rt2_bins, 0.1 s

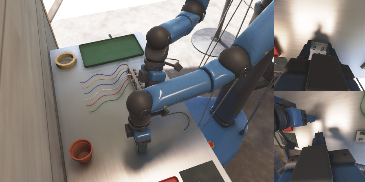R 545 129 104, 29 33 -90, 3 -94 -34, 4. L 620 222 15, 0 0 -100, -15 -99 0, 54. Camera 778 559 729, -26 -59 -76, -91 41 0

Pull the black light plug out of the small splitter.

0 128 128 128 128 128 128 255 128 128 128 128 128 128 71
